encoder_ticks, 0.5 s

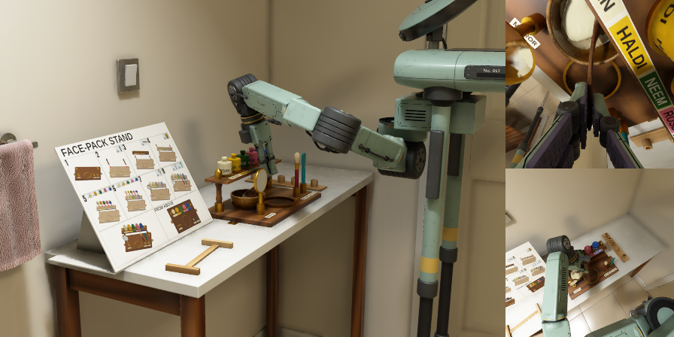R joints -83 108 74 108 51 103 95, 573 137 919, -21 -21 -96, 79 -61 -4, 4. Torso joints 544. Base. Camera -208 1742 1324, 45 -87 -22, -89 -46 0
1102,3279,2886,3277,2623,3223,3123,4,544,0,0,2048

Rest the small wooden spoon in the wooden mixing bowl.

1104,3302,2868,3389,2723,3221,3176,0,544,0,0,2048
